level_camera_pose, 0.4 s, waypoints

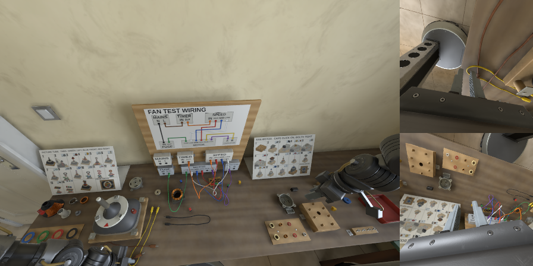R 427 512 224, -12 98 16, -84 -1 -55, 28. L -309 837 48, 30 95 2, -8 0 100, 16. Base. Camera 864, 0 67 75, 100 0 0
R607628306488598516416499445028 L423709262530595502492500600016 B500500500

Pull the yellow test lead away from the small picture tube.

L422712262530595502492500600016
